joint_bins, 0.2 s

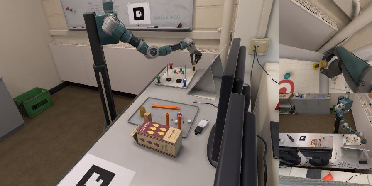R joints 48 2 -24 50 31 -60 -20, 717 -19 825, 0 -1 -100, 83 56 0, 22, tips 15 26 124, 24 64 125, 6 62 125, -10 43 56, -22 42 51. Torso joints 726. Base. Camera 174 -1490 1420, 2 87 -49, 99 -8 -10

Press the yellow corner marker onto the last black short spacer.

128 128 129 127 130 129 127 18 128 128 128 128 128 128 128 128 128 128 128 128 128 128 128 128 128 128 128
